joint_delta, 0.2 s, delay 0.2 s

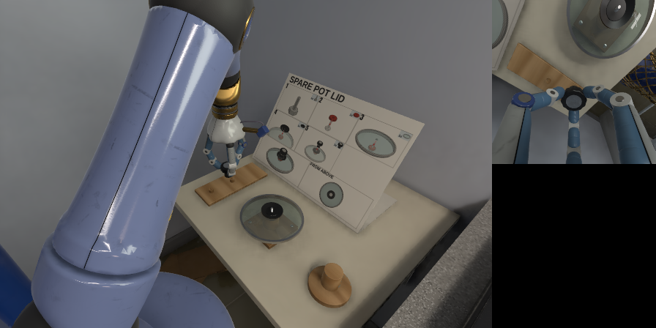R joints -28 36 35 95 -24 56 -131, 348 393 947, 0 0 -100, -92 -40 0, 33, tips 0 -25 146, 21 12 146, -21 12 146. Torso joints 537. Base. Camera 167 -171 1398, 30 74 -60, 92 -38 0

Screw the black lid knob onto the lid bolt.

R658450541583503478266485t500513494i482491491m517491491 B500500500
